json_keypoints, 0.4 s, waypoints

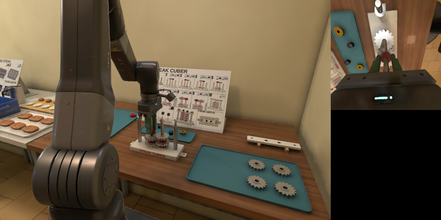R 458 60 89, -1 0 -100, -100 -1 1, 30. Base. Camera -153 -271 443, 85 37 -37, 40 -92 -1
{"arm": {"points": [458.8, 59.9, 208.8, 482.7, 60.1, 88.6, 433.1, 59.5, 89.0]}, "base": [0.0, 0.0, 0.000]}

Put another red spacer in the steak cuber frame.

{"arm": {"points": [457.6, 59.2, 196.8, 490.7, 60.0, 76.9, 425.1, 59.6, 76.7]}, "base": [-0.1, 0.0, 0.001]}
